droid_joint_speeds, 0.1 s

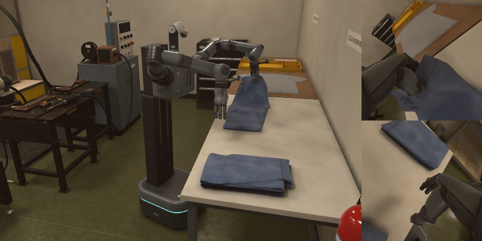R joints 123 77 -116 120 105 -78 125, 523 -207 1004, -15 39 -91, 33 -85 -42, 73, tips 17 2 123, 28 91 125, 6 91 125, -17 91 121. L joints 71 114 -73 102 -101 99 -67, 412 526 995, 3 -8 -100, 33 -94 9, 9, tips 17 -36 122, 25 -62 123, 6 -63 124, -14 -60 122. Torso joints 592. Base. Camera 1234 -1625 1590, -53 76 -37, 82 57 -2

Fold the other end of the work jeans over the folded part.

[0.00, 0.00, 0.00, 0.00, 0.00, 0.00, 0.00, 0.25, 0.000, 0.000, 0.000, 0.000, 0.000, 0.000, 0.000, 0.000, 0.000, 0.000, 0.000, 0.000, 0.11, -0.18, 0.17, 0.04, 0.08, 0.28, 0.17, 1.00, 0.000, 0.000, 0.000, 0.000, 0.000, 0.000, 0.000, 0.000, 0.000, 0.000, 0.000, 0.000, 0.000, 0.000, 0.000, 0.00]
